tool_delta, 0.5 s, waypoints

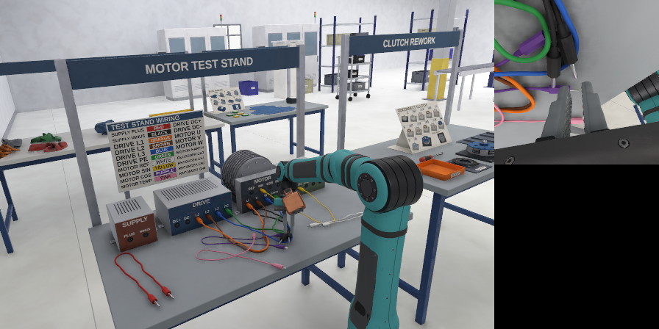R 125 678 1135, -6 91 -40, 99 0 -14, 14. Base. Camera 735, -2 33 94, 100 5 0

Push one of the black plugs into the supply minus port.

R506500533500500500500 B500500500
